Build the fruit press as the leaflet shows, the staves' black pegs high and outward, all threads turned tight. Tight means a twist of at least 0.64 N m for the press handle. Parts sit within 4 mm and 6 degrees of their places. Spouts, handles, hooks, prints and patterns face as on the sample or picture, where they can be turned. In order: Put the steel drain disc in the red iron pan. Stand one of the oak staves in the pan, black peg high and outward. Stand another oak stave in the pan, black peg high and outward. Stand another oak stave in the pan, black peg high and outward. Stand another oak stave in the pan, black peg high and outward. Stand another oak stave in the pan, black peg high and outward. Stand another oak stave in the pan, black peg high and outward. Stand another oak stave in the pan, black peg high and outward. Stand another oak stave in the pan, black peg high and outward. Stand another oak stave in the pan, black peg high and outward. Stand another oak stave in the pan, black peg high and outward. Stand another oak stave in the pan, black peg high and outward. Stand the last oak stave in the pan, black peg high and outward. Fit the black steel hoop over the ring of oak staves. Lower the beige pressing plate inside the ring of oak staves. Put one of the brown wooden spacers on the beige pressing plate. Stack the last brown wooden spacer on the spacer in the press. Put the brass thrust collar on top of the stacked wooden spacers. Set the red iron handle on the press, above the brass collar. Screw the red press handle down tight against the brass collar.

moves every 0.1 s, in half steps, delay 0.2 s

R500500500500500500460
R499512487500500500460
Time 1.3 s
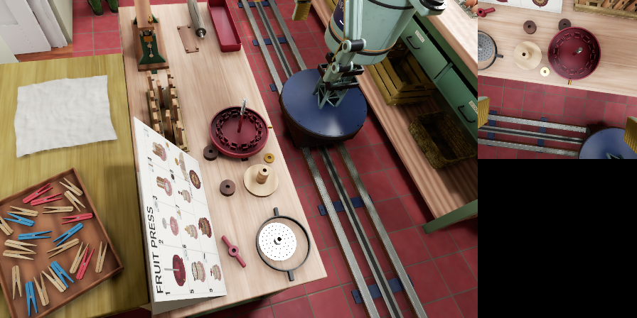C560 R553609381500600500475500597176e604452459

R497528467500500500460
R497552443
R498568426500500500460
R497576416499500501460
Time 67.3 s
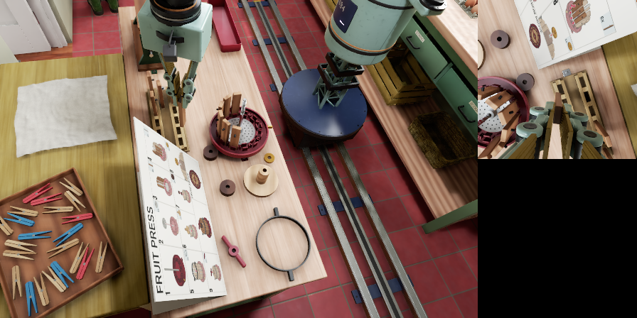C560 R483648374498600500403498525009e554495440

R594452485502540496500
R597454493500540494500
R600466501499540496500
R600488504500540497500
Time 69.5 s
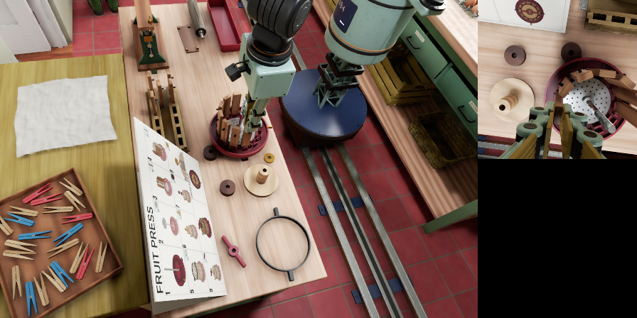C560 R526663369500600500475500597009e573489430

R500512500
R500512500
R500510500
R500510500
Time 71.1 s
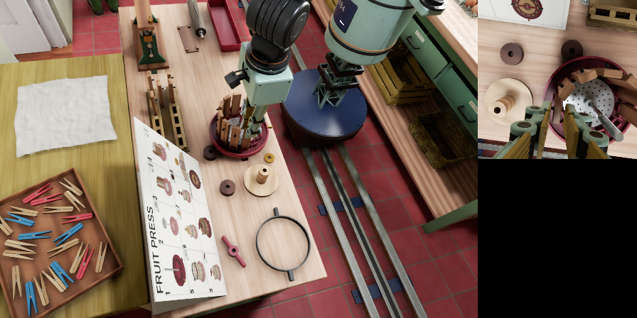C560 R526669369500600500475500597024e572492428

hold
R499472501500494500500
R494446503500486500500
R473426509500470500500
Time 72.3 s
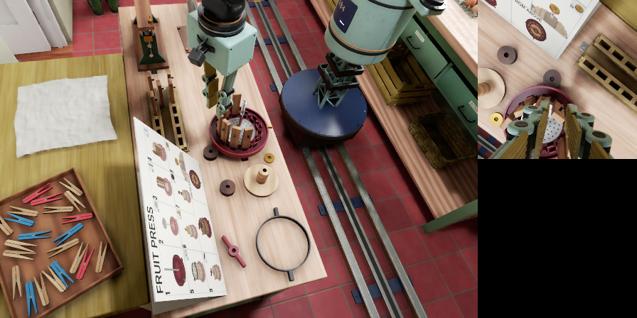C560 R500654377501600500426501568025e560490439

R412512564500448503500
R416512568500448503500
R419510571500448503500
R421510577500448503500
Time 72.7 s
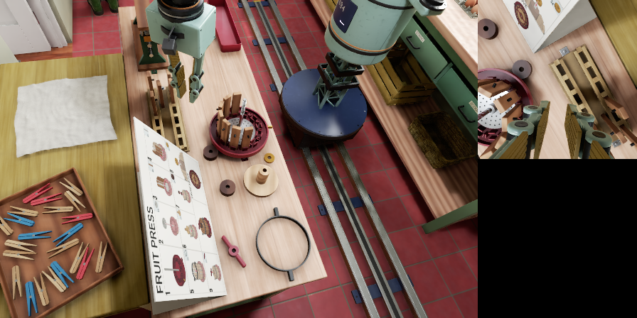C560 R481657388501600500406501535025e549495446

R428512576501448504500
R443520562501448504500
R458526546501450501500
R477526526501460501500
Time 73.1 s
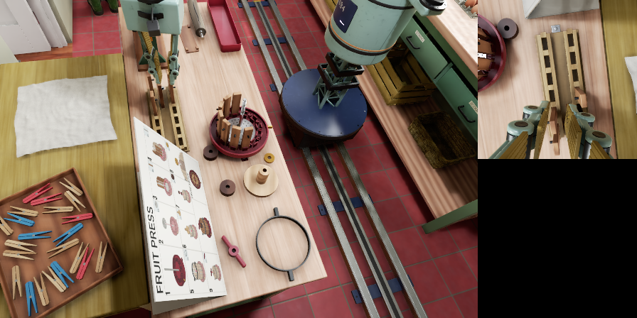C560 R465659404501600499400501498025e539499455

R491520511503470503500
R501512501501482504500
R501508499
R500504500500498500500
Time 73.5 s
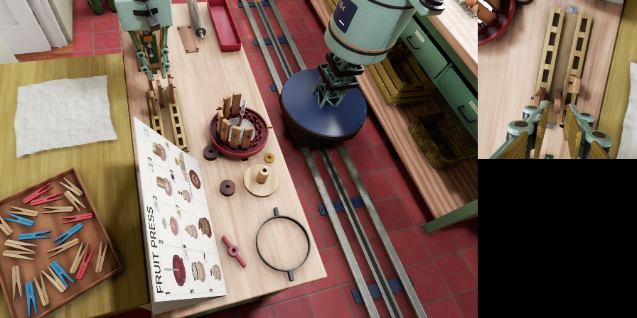C560 R459664411501600500405501468025e534503458

hold
hold
hold
hold
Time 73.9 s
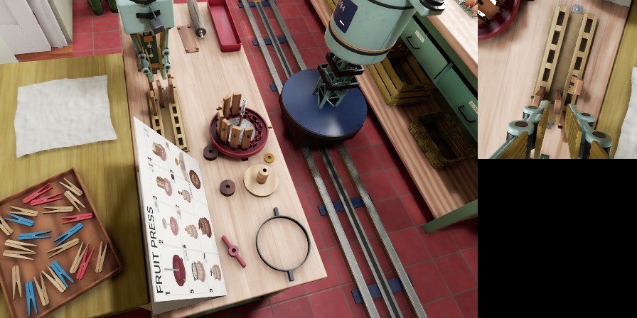C560 R459665410500600500407500464025e534503458

R500502500500500500492
R501512499
R501524499
R500532500
R500530500
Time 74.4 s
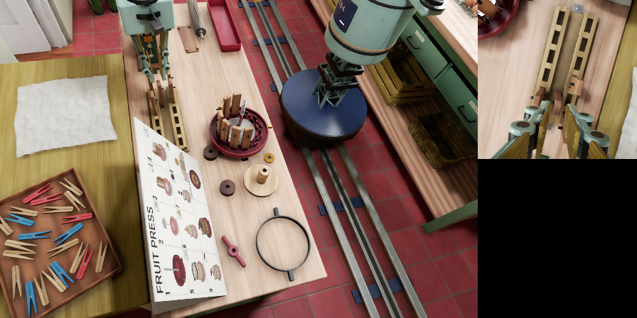C560 R459667410500600500407500464017e534503458

R500522500
R500514500
R500508500
R500506500
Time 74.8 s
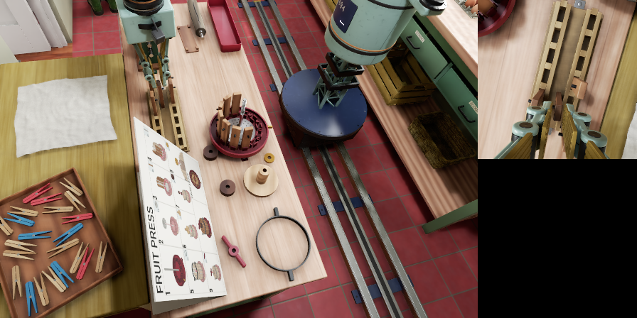C560 R459672410501600500407501464016e532507456

hold
R500500500
R500498500501500501484
R500500500
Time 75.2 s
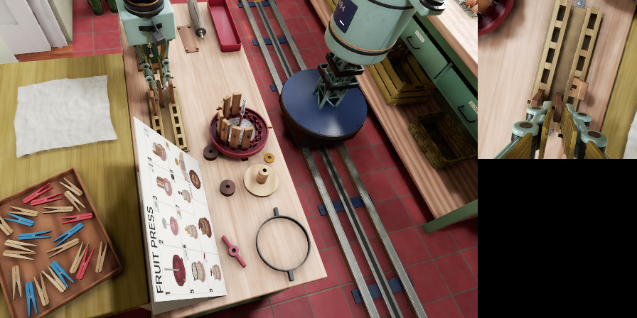C560 R459673410500600500407500464016e531508456

R500500500500500500500
R500502500
hold
hold
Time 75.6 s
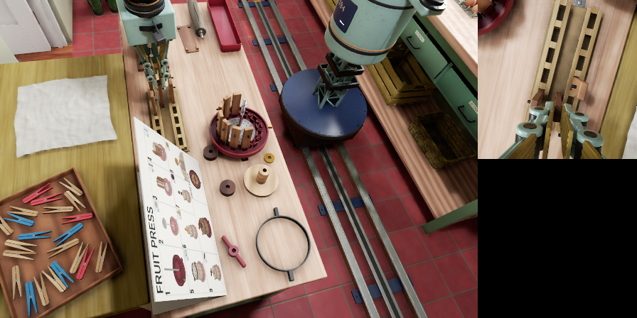C560 R459673410500600500407500464009e532508456

R500474500
R502446496500502500500
R515426478500512500500
R529430452500520500500
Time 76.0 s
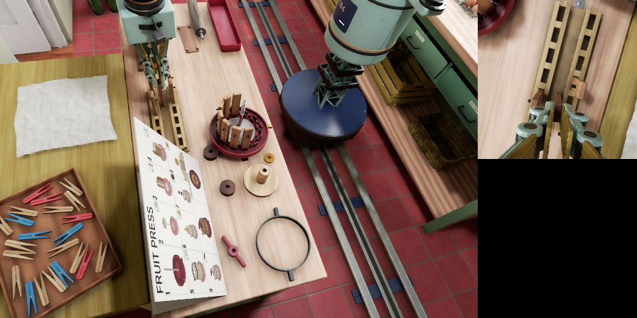C560 R459670410500600500407500464009e532507456

R547442433501524499500
R555452423501524499500
R560460424500524497500
R565460425499526499500
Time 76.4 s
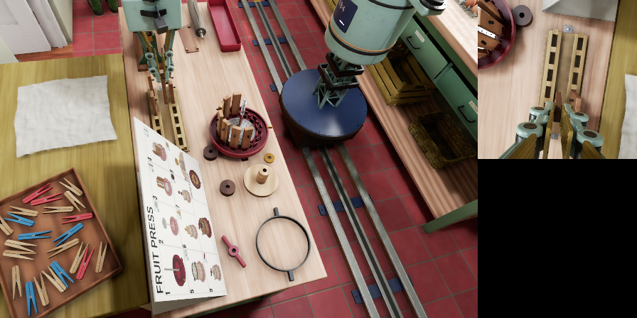C560 R466656400499600500402499478009e540498454

R570456431499526499500
R575458437499524499500
R579456444499524499500
R582454450499524499500
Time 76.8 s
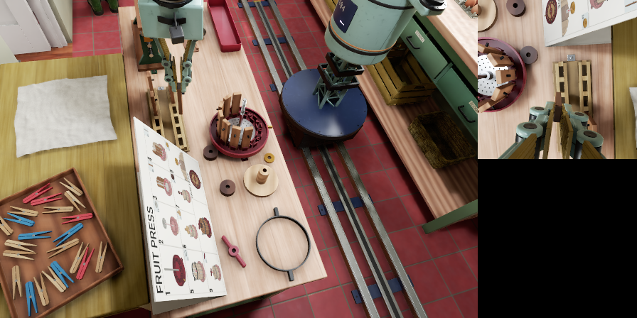C560 R480648385499600500400499497009e551493447

R587456459500524497500
R591456466500526497500
R593458475499526496500
R596456484499524496500
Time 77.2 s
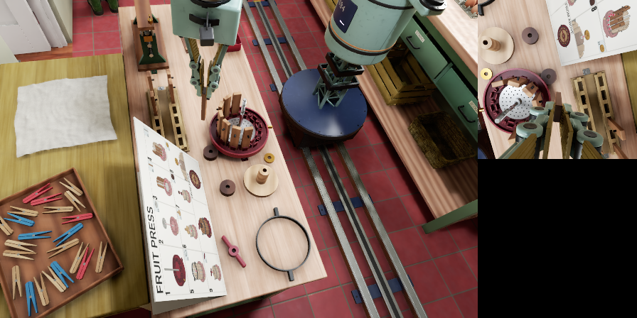C560 R498638375498600500401498515009e563484443

R598458492500524497500
R599462499502524496500
R596484505502524496500
R589512506502526496500
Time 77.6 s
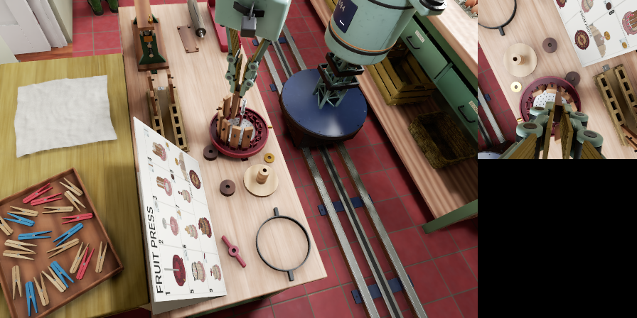C560 R518630372498600499406498533009e577474444

R561554504502526496500
R525588501500524497500
R503612500499524496500
R500606500497526497500
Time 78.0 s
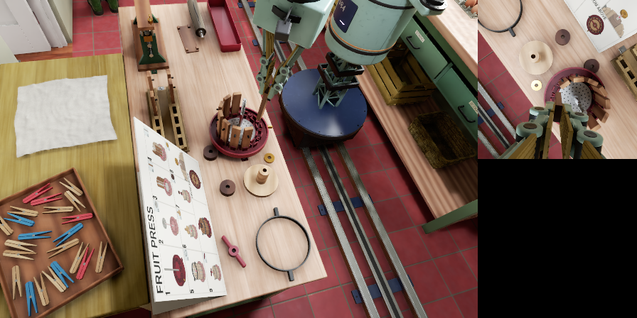C560 R533635373498600500413498550009e586469443

R499586501497526500500
R499570501499524501500
R501546501499518501500
R500526500499514501500
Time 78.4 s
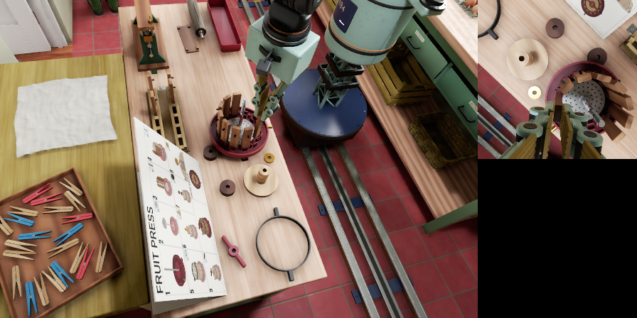C560 R533655373501600500424500565009e579480435

R500510500
R500504500500504500500
R500502500
hold
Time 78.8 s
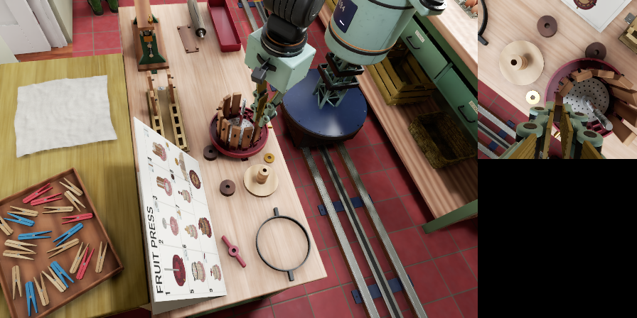C560 R533661373500600500430500571009e577484432

hold
R500502500
R500504500
R500508500
R500510500
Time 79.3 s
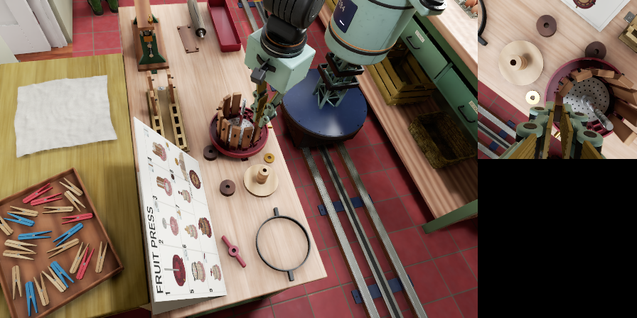C560 R533661373500600500430500572009e577484432

R499510499
R500510500
R500512500
R500512500
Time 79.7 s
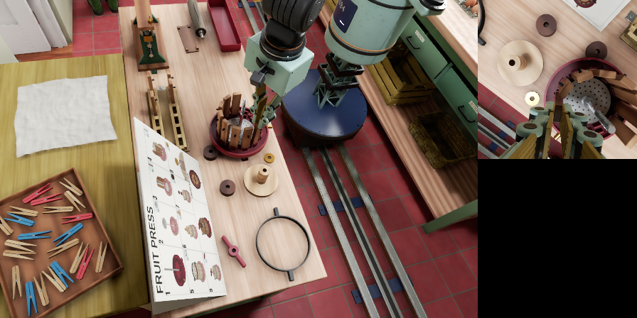C560 R533663373500600500430500572009e576485431

R500512500
R500512500
R500510500
hold
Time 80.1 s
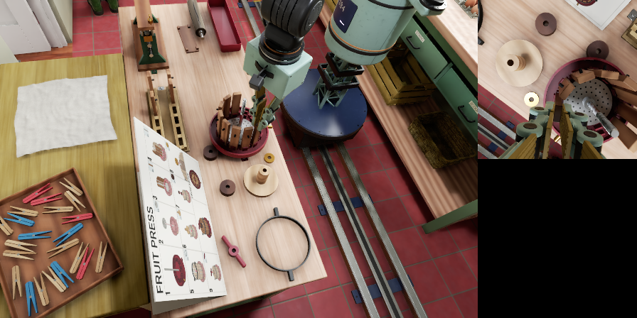C560 R533666373500600500430500572009e575487430

R500500500
hold
hold
R500500500500500500515
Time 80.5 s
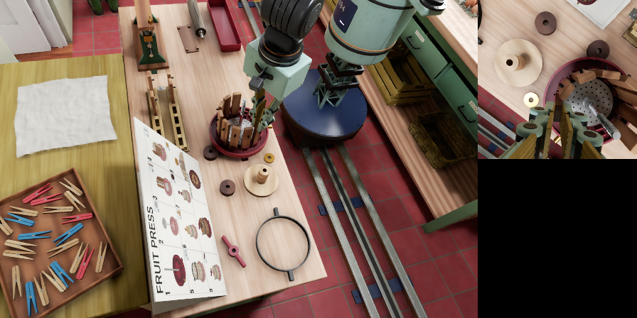C560 R533666373500600500430500572009e575487430

hold
hold
hold
hold
hold
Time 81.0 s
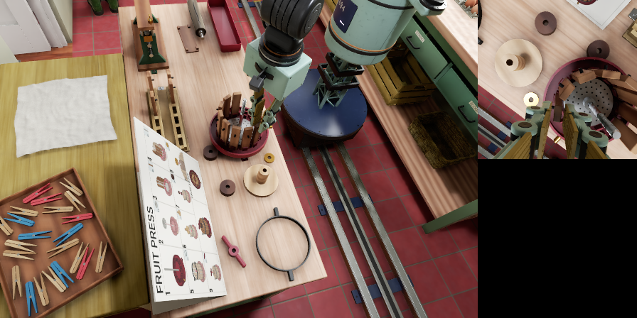C560 R533666373500600500430500572024e575487430

hold
hold
hold
R500474500500508500500
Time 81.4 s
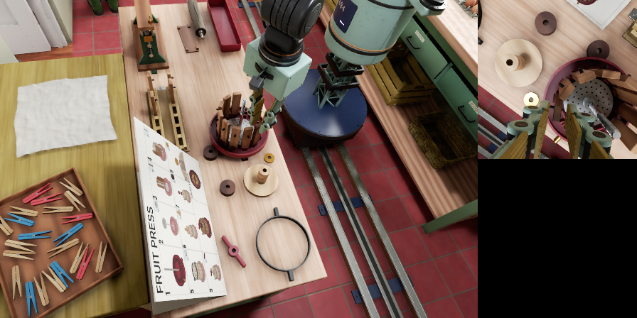C560 R533666373500600500430500572025e575487430

R497444503500518500500
R482416510500538500500
R465412521500556500500
R439430537501564499500
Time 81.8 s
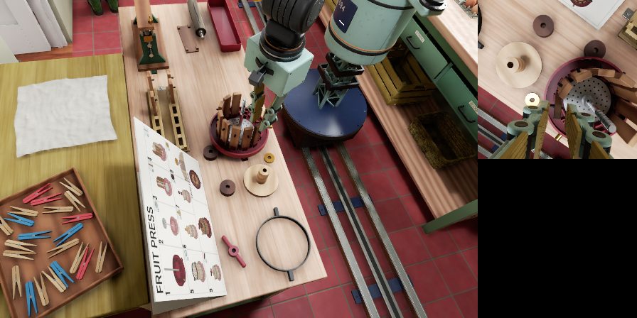C560 R533661373500600500435500576025e577484432

R420454548501566499500
R405486553501566499500
R404502558500566500500
R401512557501566501500
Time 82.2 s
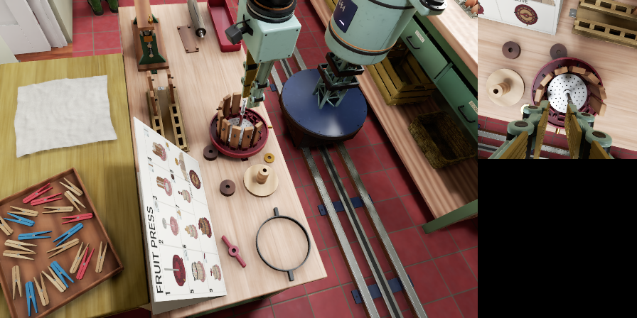C560 R522646380500600500472500596025e575477442

R402518559501564501500
R404518558501564501500
R404518558501566501500
R404518557503566503500
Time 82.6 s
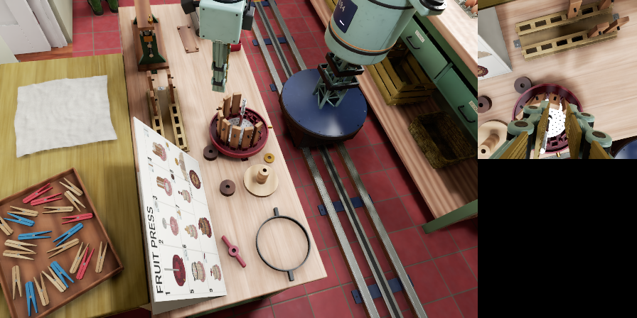C560 R502648391501600500520500598025e562480449

R404520558501564504500
R407530555501564504500
R414542551501564504500
R437554535501564504500
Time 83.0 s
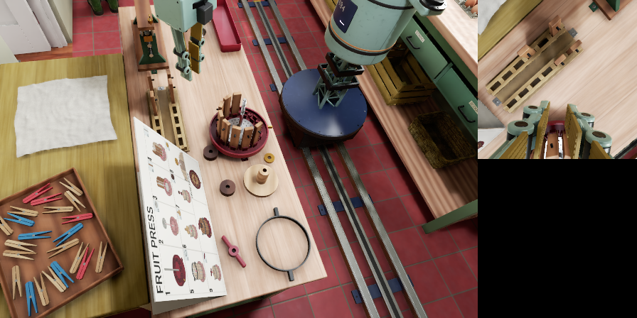C560 R482651403501600500563499578025e550487455

R465554521501564504500
R485542508501552504500
R496528504501538504500
R501512501500522503500
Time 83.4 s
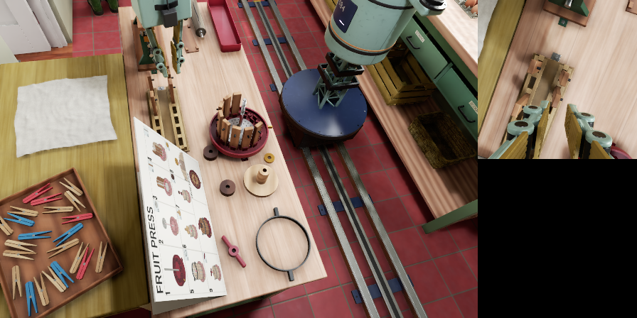C560 R468661411501600500591499541025e539496458

R501506499500510503500
hold
R500500500
R500500500500500500500
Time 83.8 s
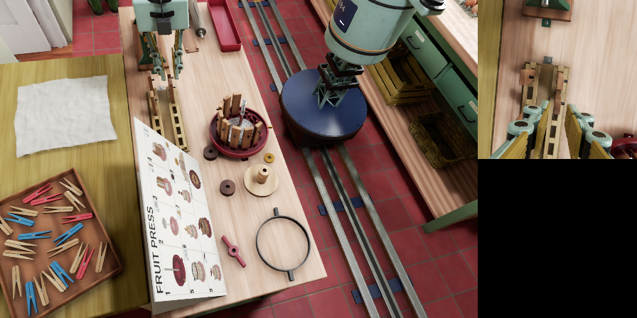C560 R467665412500600500597500523025e538498458

hold
R500502500
R500516500
R500530500
R500540500
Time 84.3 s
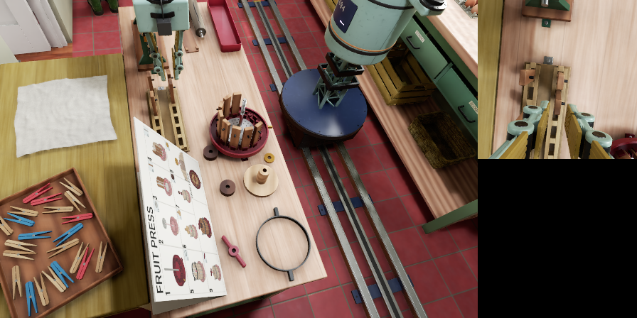C560 R467665412500600500597500522025e538498457

R500538500
R500528500
R500518500500500500475
R500510500
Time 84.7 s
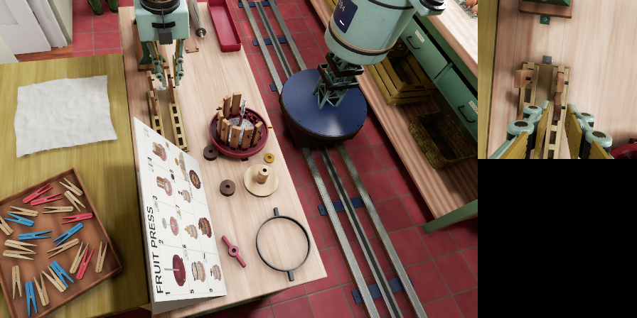C560 R467672412500600500597500522025e536502456

R500506500
hold
hold
hold
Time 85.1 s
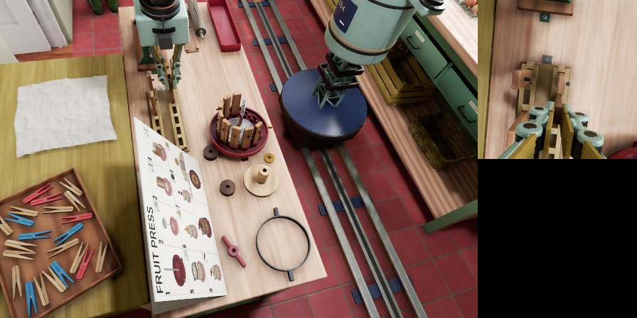C560 R467675412500600500597500522010e535504455

hold
hold
R500474500
R504448504500496500500
R524434521500486500500
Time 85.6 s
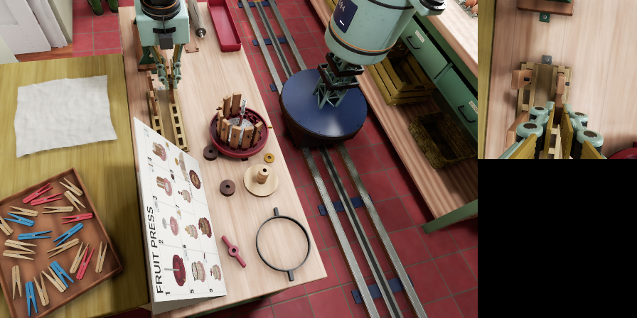C560 R468675412500600500597500522009e535504455

R548448541500474500500
R568468557501466499500
R578484559500466497500
R587494554502466496500
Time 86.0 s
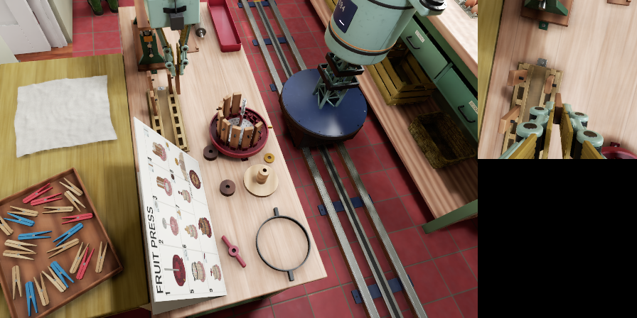C560 R474663417498600499594502535009e541493460

R594492544504466496500
R599490526504466496500
R600492506504466496500
R597494479503466494500
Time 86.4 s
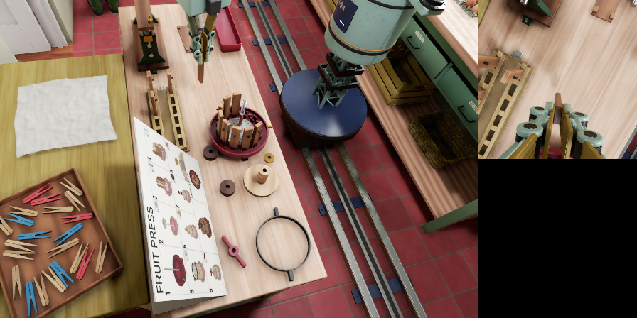C560 R492661428498600499582502557009e549481465

R591492455502466496500
R580494436502466496500
R570494423500466497500
R557494411500466497500
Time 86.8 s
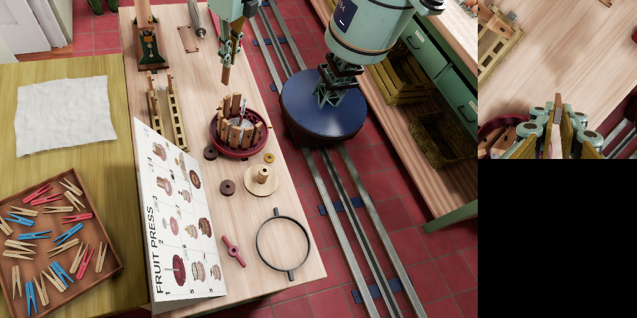C560 R512659423499600500566501575009e560474462

R549496408500466497500
R538506420497466497500
R527516440497468497500
R514522465496474498500
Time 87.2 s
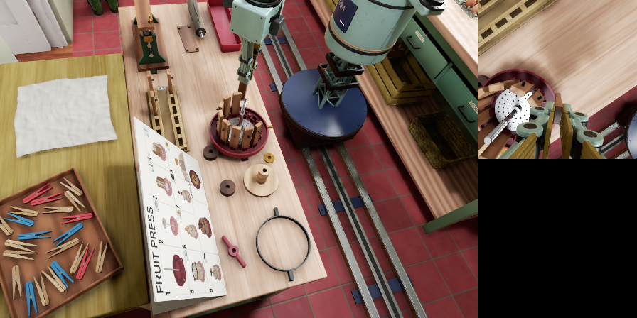C560 R524658405499600502545499589009e569474451

R504520483496480498500
R500512494497488500500
R499506499
R500504500500498500500
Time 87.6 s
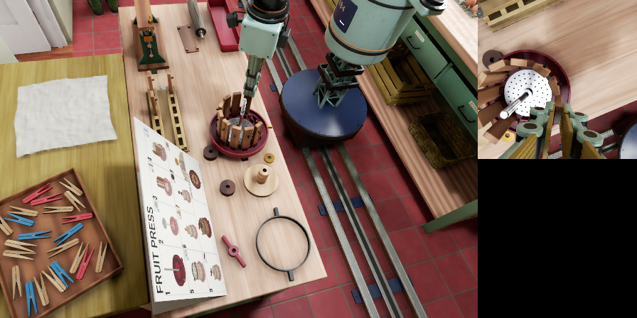C560 R526662399500600500528500596009e570478445

hold
R500500500
hold
hold
R500502500
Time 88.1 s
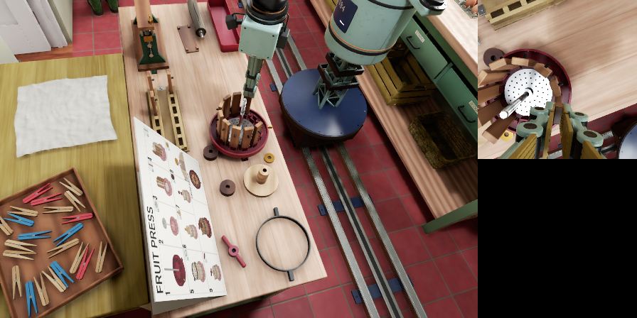C560 R526663399500600500527500596009e570478445

R500506500
R500510500
R500512500
R500512500
R500510500
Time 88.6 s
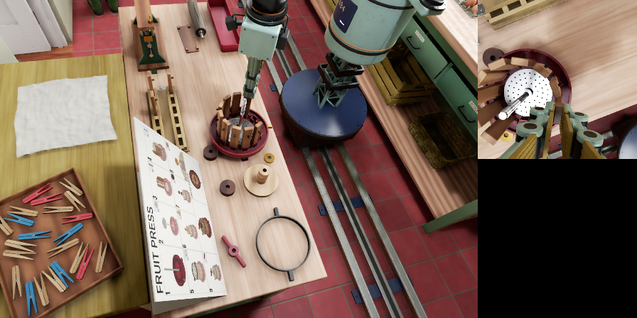C560 R526664399500600500527500596009e569479444

R500510500
R500510500
R500512500
R500510500
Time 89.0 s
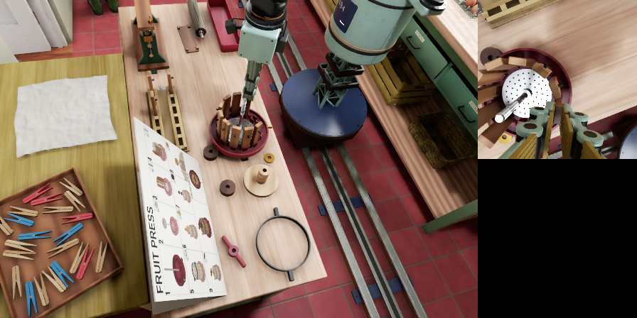C560 R526666399500600500527500596009e568481443

R500506500
hold
hold
R500500500500500500515
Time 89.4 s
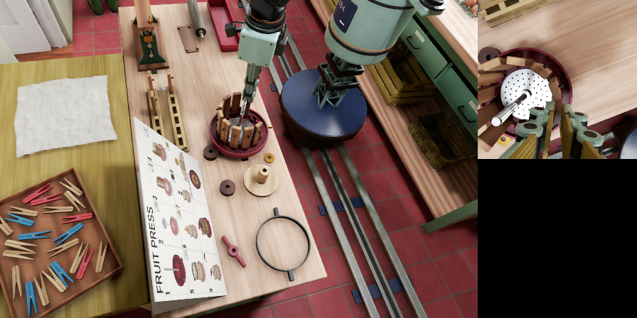C560 R526668399500600500527500596009e567482442

hold
hold
hold
hold
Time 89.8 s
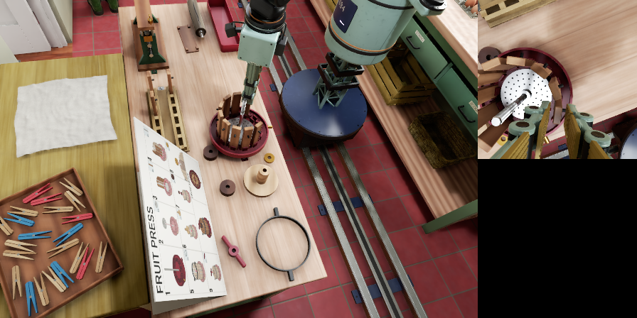C560 R526668399500600500527500596025e567482442

hold
R500474500500504500500
R492448500500510500500
R459442499500522500500
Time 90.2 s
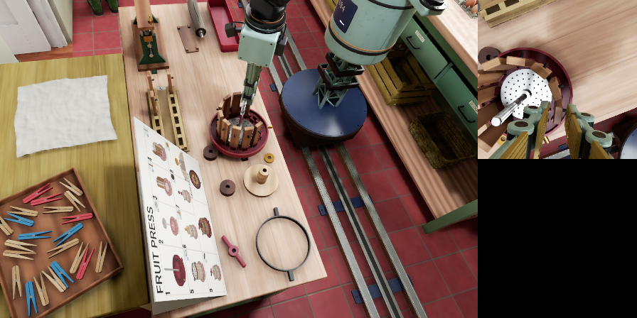C560 R526668399500600500527500596025e567482442

R421460499500532500500
R397480499501536499500
R392486500500536500500
R388494499500538500500
